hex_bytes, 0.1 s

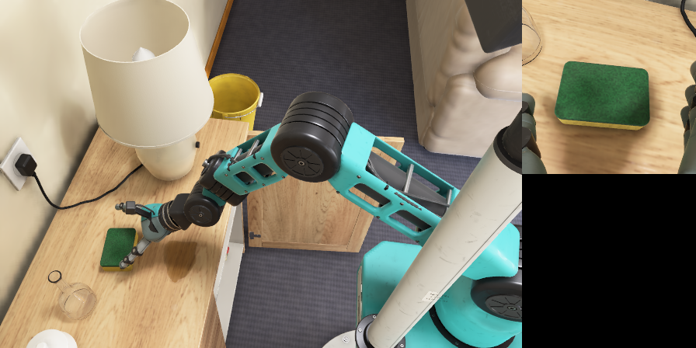R -288 836 449, -82 57 -1, -11 -14 98, 106, tips 0 -64 122, 19 62 123, 0 62 123, -19 62 123. Camera 1716, 0 81 59, 100 0 0

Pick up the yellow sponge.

7BD7E9899800800800000800800800800800800800800800800800800
